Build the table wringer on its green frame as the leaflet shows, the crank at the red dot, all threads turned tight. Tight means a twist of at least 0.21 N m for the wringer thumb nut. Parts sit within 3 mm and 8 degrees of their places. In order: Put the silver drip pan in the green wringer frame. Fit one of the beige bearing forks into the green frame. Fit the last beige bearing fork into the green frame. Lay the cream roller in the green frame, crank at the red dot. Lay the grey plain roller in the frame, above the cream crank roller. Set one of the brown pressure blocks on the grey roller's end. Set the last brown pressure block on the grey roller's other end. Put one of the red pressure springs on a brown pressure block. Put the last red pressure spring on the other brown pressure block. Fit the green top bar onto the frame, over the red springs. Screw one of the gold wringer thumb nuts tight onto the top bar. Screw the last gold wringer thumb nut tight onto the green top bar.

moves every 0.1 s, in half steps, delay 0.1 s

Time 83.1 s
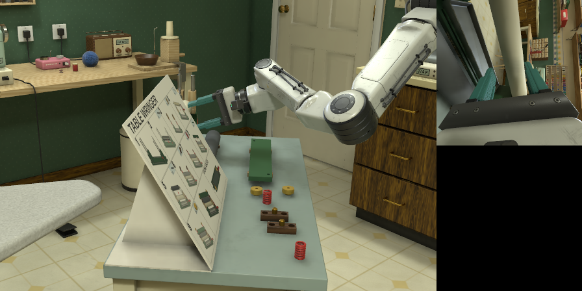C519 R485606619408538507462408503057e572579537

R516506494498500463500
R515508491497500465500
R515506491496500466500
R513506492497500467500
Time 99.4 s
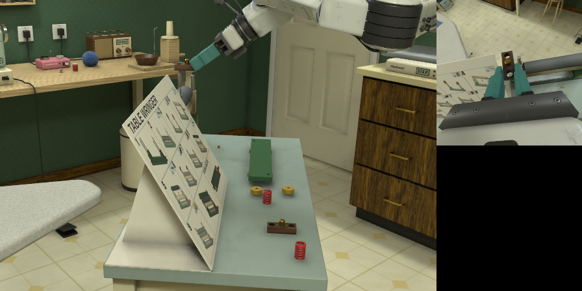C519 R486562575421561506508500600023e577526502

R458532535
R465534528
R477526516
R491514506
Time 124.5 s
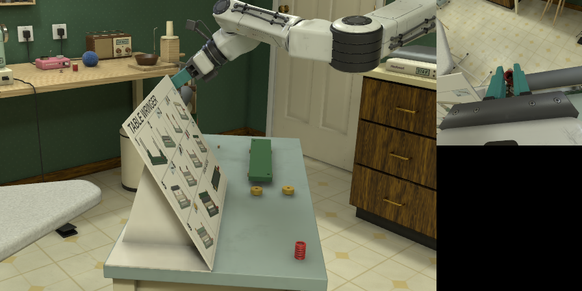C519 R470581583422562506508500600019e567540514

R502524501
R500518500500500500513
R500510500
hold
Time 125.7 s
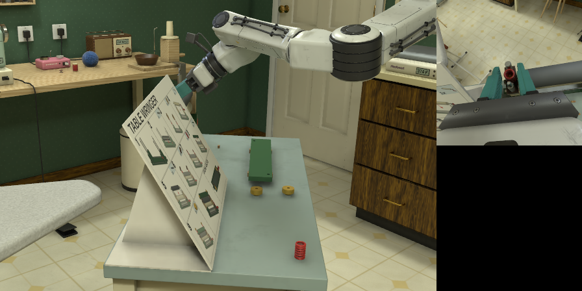C519 R471585583422562506508500600032e568542513

R570462474500498500506
R582462458499496502500
R586472444499494502500
R584482433502494501500
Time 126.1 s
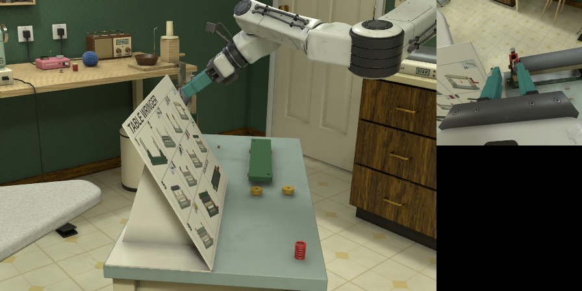C519 R484578578421562505507501600032e576539505

R582492425502494501500
R578500420500494500500e609504449
R573508416500494500500e614502457
R567516412500494500500e618498465
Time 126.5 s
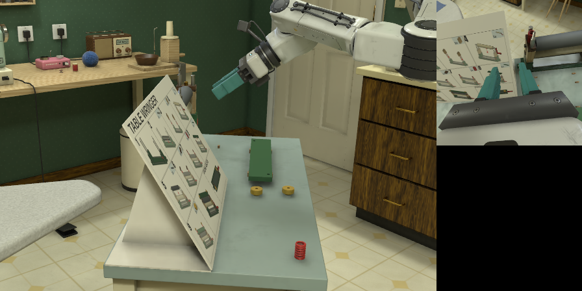C519 R502576562421561502502500600038e597538493

R562520409499494502500
R557526408499494502500
R555530407500494500500
R551534407500494500500
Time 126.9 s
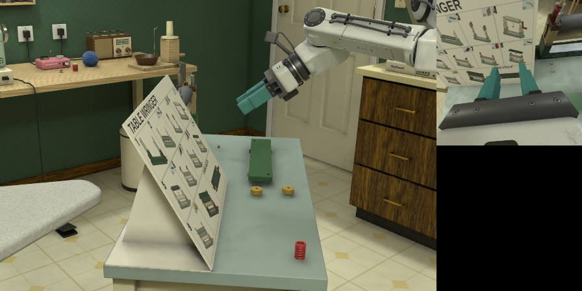C519 R516580543420560498498500600038e623538487

R549536406500494500500e600488503
R547538406500494500500
R543540404500494500500
R540544405499494502500
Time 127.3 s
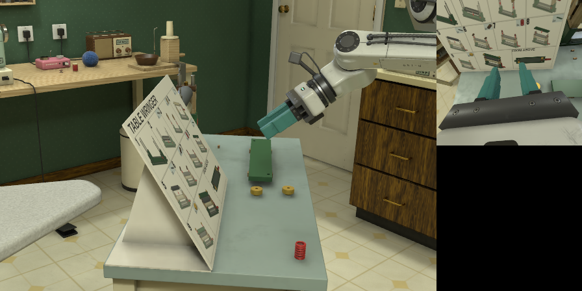C519 R527589521420559494493500600038e648533488

R539546406501494503500
R537548407502494501500e536480507
R535548406500494500500
R534552407499494502500
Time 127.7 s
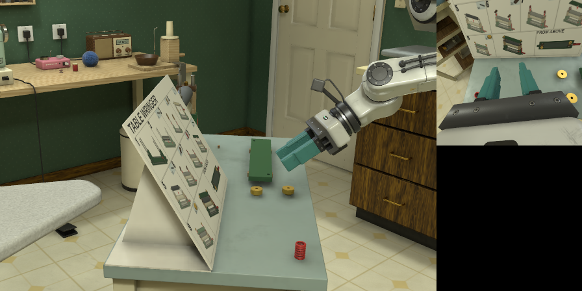C519 R535598503419559491489500599038e656529489

R530554410499494502500
R526554412500494500500
R522552421500496500500
R516540442500496500500
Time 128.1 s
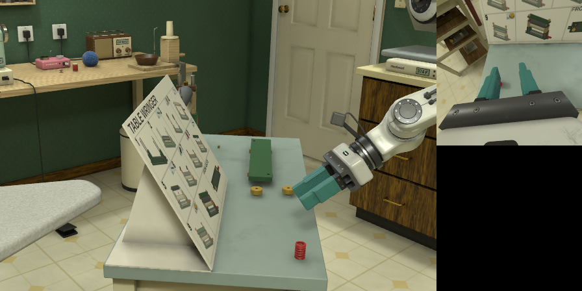C519 R541609483419558488485500599038e656526489

R510526463
R504514483
hold
hold
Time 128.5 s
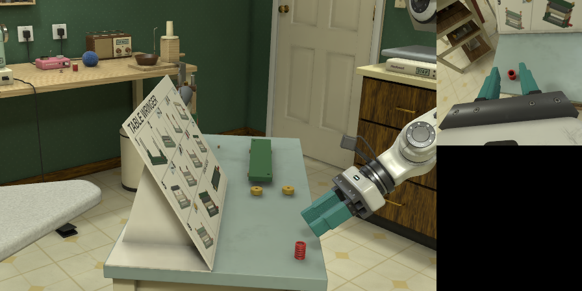C519 R544616474419558487484500599038e652526488

hold
R496506500
R488518500
R481530497
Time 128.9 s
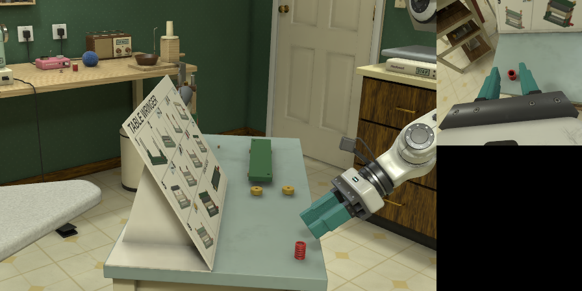C519 R543617474419558487483500599038e652526488

R478536498
R479536499
R485530497
R491524499497498501500
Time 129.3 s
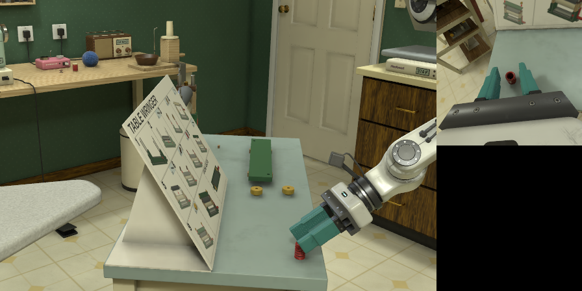C519 R539624474419558487483500599038e647533488

R496518500
R500510500500500500500
hold
hold
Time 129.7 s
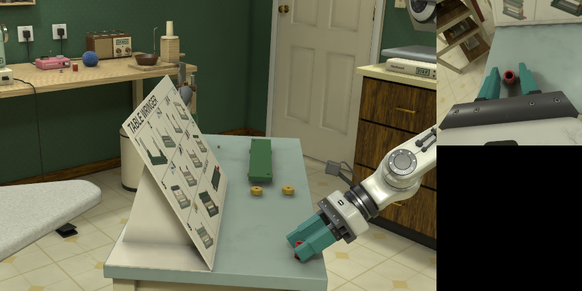C519 R538628473419558486483500599038e646538488

R500498500500500500468
hold
hold
R500500500
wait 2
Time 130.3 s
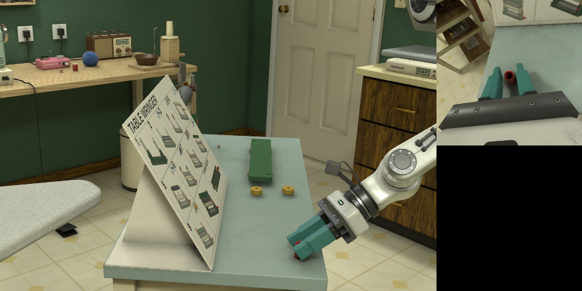C519 R538627473419558486483500599025e646537488

hold
hold
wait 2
R500486504
R496472514
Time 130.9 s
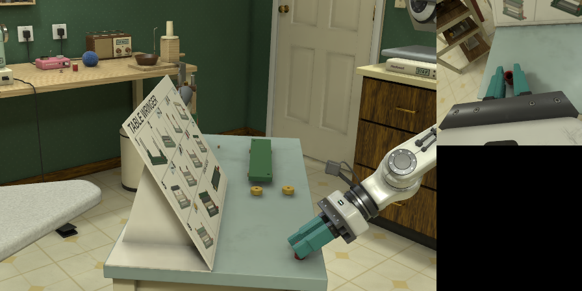C519 R538627474419558486483500599020e646537488

R487464539
R475464567500502500500e521522509
R470466587500504500500e520540513
R467466595500506500500e515548514
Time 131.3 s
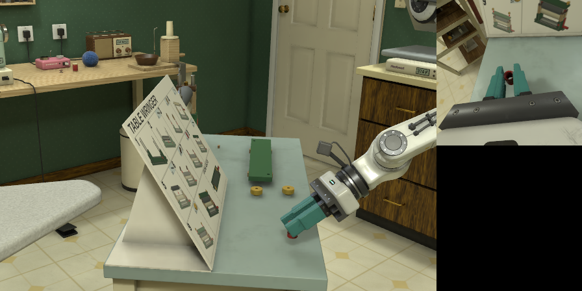C519 R534620484419558487484501599020e649538489

R465466599e505552515
R464466600500504500500e493554515
R464468600500504500500e481554514
R465468601500506500500e472552513
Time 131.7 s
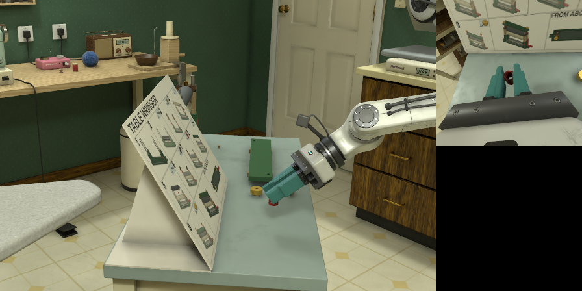C519 R525612508419558490488500599020e649551493

R465468601
R464468600502504501500
R464470600502504501500
R465470601500504500500e434544517
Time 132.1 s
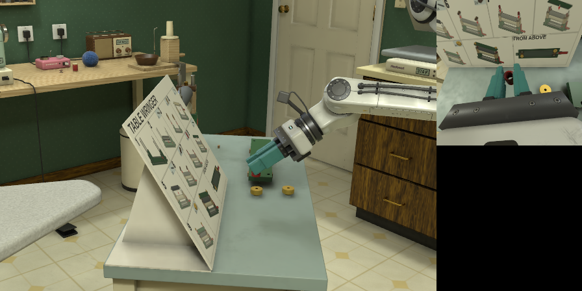C519 R518606529419558493491500600020e639561495

R465470601499504502500e428546523
R464470600499504502500e423542524
R464470600500504500500e413536527
R465470601500504500500e408530531
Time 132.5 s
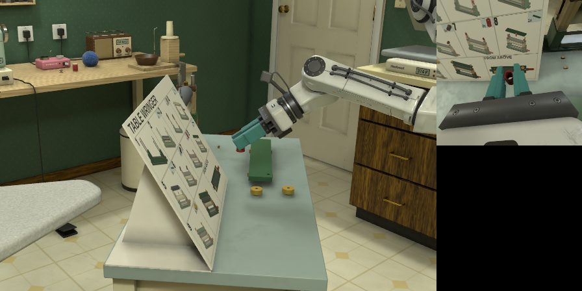C519 R510599551418558495494500600020e622570500

R465470601500506500500e405526536
R465470601e402522541
R465472601500504500500e400518547
R464472600499504502500e401512553
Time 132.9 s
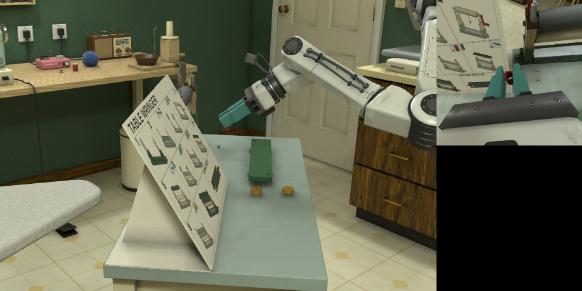C519 R503594570419558497497500600020e606574506

R464472600501504503500e404504557
R465470601502504501500e405498562
R465470601500504500500e407492566
R465472601500506500500e412488569
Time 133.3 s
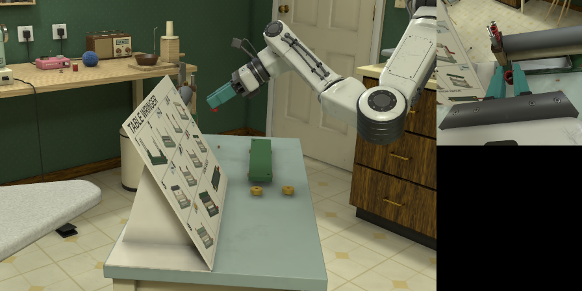C519 R495588592418558500500500600020e585575519

R464472600e417482573
R464472600499504502500e422478576
R465472601499506502500
R465474601
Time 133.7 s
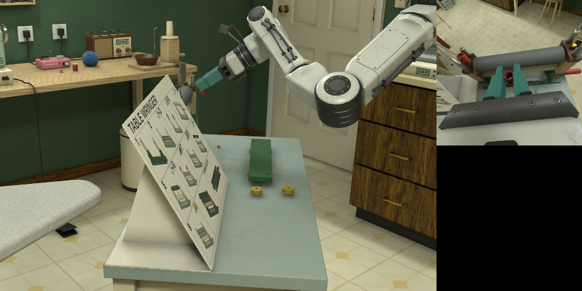C519 R487582613418558502503501600020e566571535

R465474601502504501500
R465474601502506501500
R466476597
R467478588500504500500
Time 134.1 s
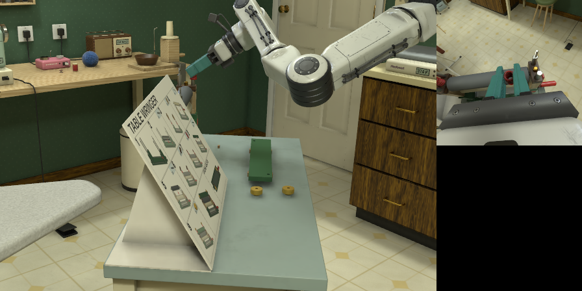C519 R480577635418558505506500600020e553565552

R475486567500504500500
R483490541
R492494519
hold
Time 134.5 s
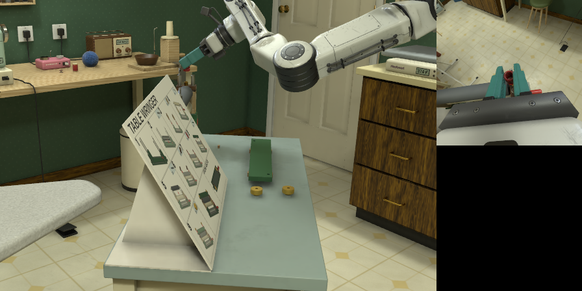C519 R475574648419558506508500600020e547559566

hold
hold
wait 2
R501510498
R501522498
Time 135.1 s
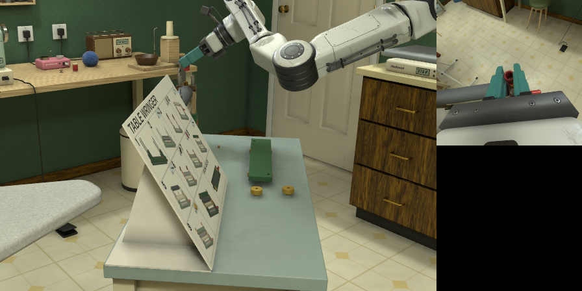C519 R475574648419558507508500600020e547559566

R499534497
R499538497499500502500
R501534498
R502524501
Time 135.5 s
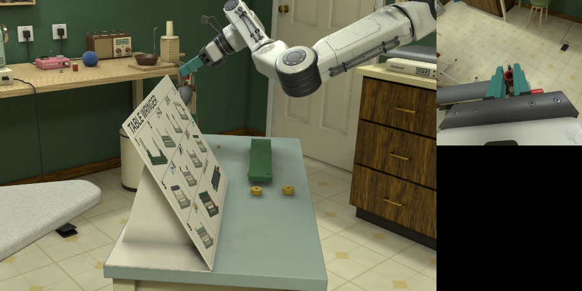C519 R475582648418557506508501600020e549562565

R502520501
R500518500500500500513
hold
hold
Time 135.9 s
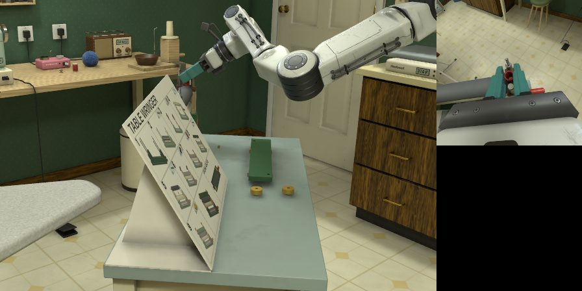C519 R475585648418557506508500600020e550565565

R500502500
hold
hold
hold
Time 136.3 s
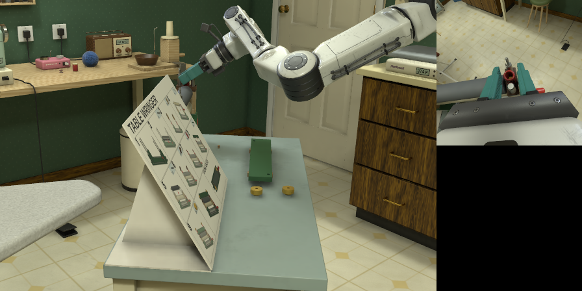C519 R475586648418557506508501600033e550565565

hold
R513490499
R528482497501500498500
R547472490505492496500
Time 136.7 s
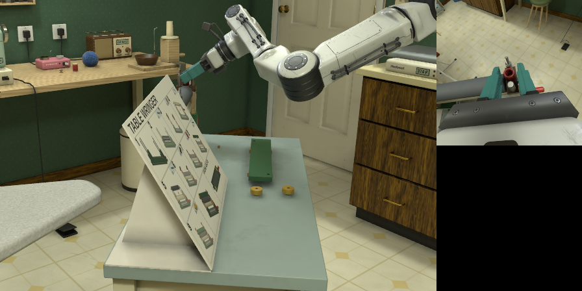C519 R477585648418557506508500600033e550565565

R561468480508484491540
R567474474511476486540
R565484470513470484540
R562490466514468483540
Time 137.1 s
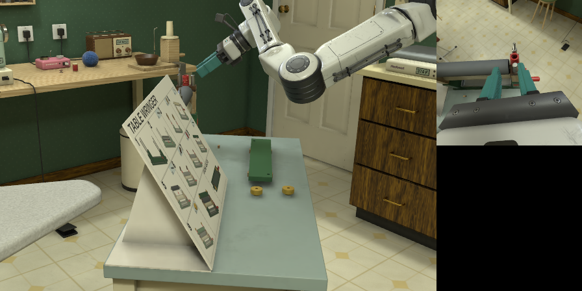C519 R489579643422563500495493600039e551566564

R560492463515468481533
R554496461514472483500
R550498468511474486500e497494491
R549502465511474486500e471438464
